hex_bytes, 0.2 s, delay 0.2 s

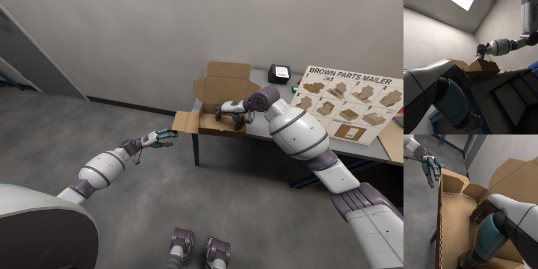R 137 579 452, 0 100 1, -78 -1 62, 91, tips 21 1 153, 30 112 155, 6 114 154. L -173 687 409, 86 44 26, -42 90 -13, 77, tips 22 -9 153, 30 -107 154, 6 -107 154. Base. Camera 1381, 0 84 54, 100 0 0

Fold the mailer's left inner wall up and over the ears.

8008008008008008004058008008008008008008008008008037657E17F57FD8067157FF7B1800801858803800848800800800800
